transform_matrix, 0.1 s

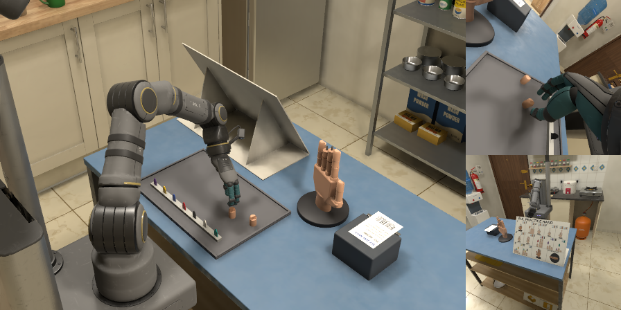R 430 96 69, 0 0 -100, -38 -93 0, 28, tips 12 19 104, 20 60 106, 5 59 106. Base. Camera -349 -849 1111, 52 62 -59, 77 -64 0
matrix: 0.927 -0.375 0.001 0.430 -0.375 -0.927 -0.002 0.096 0.002 0.001 -1.000 0.069; gripper: 0.028; thumb: 0.012 0.019 0.104; index: 0.020 0.060 0.106; middle: 0.005 0.059 0.106
base: 0.000 0.000 0.000

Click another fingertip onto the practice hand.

matrix: 0.917 -0.400 0.001 0.429 -0.400 -0.917 -0.003 0.089 0.002 0.002 -1.000 0.057
